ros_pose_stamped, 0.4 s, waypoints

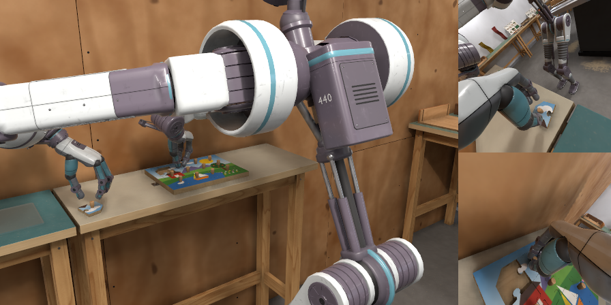R 671 36 40, 22 -5 -97, 50 -85 15, 0, tips 21 46 153, 34 66 155, 8 66 155. L 530 405 59, -2 -3 -100, 50 87 -4, 34, tips 21 -31 153, 34 -85 155, 9 -85 155. Base. Camera -664 705 552, 79 -53 -31, -56 -83 -1
right_pose: {position: {x: 0.6710, y: 0.0360, z: 0.0398}, orientation: {x: 0.958, y: 0.264, z: 0.100, w: 0.051}}
right_gripper: {position: 0.0000}
right_thumb: {thumb_x: 0.0207, thumb_y: 0.0460, thumb_z: 0.1525}
right_index: {index_x: 0.0340, index_y: 0.0657, index_z: 0.1550}
right_middle: {middle_x: 0.0083, middle_y: 0.0661, middle_z: 0.1545}
left_pose: {position: {x: 0.5302, y: 0.4046, z: 0.0591}, orientation: {x: -0.257, y: -0.966, z: 0.019, w: 0.005}}
left_gripper: {position: 0.0338}
left_thumb: {thumb_x: 0.0214, thumb_y: -0.0306, thumb_z: 0.1532}
left_index: {index_x: 0.0335, index_y: -0.0846, index_z: 0.1545}
left_middle: {middle_x: 0.0091, middle_y: -0.0851, middle_z: 0.1545}
base: {forward: 0.0000, left: 0.0000, turn_left: 0.000}

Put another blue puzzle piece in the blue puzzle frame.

right_pose: {position: {x: 0.6709, y: 0.0360, z: 0.0367}, orientation: {x: 0.958, y: 0.265, z: 0.100, w: 0.051}}
right_gripper: {position: 0.0206}
right_thumb: {thumb_x: 0.0217, thumb_y: 0.0340, thumb_z: 0.1535}
right_index: {index_x: 0.0340, index_y: 0.0759, index_z: 0.1549}
right_middle: {middle_x: 0.0095, middle_y: 0.0824, middle_z: 0.1554}
left_pose: {position: {x: 0.5300, y: 0.4071, z: 0.0409}, orientation: {x: -0.257, y: -0.966, z: 0.019, w: 0.006}}
left_gripper: {position: 0.0229}
left_thumb: {thumb_x: 0.0214, thumb_y: -0.0356, thumb_z: 0.1532}
left_index: {index_x: 0.0335, index_y: -0.0796, index_z: 0.1545}
left_middle: {middle_x: 0.0091, middle_y: -0.0792, middle_z: 0.1545}
base: {forward: 0.0000, left: -0.0001, turn_left: 0.000}
